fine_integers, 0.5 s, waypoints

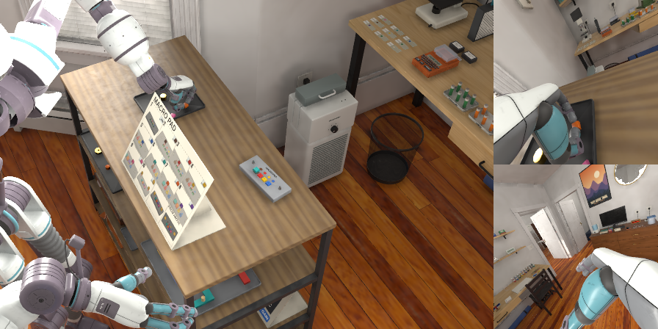R 653 -322 511, 41 70 -58, 88 -48 4, 119, tips 21 -14 152, 30 130 154, 6 130 155. L 269 706 6, 3 7 -100, -31 -95 -7, 3, tips 24 -40 133, 27 -73 136, 9 -55 83. Base. Camera 990 -926 1702, -18 63 -75, 95 30 2
65302,-32217,51120,-21063,-12752,-11110,11900,2132,-1357,15191,2994,12957,15361,576,13025,15452,26861,70580,577,-30314,4762,-268,326,2408,-4009,13321,2673,-7281,13582,869,-5469,8346,0,0,0

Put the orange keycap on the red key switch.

65290,-32232,51148,-21059,-12744,-11100,11900,2124,-1353,15192,2996,12954,15362,572,13023,15453,28540,70257,4968,-30341,4753,-265,0,2479,-4403,13187,2780,-6902,13448,867,-5467,8245,-2,24,-3
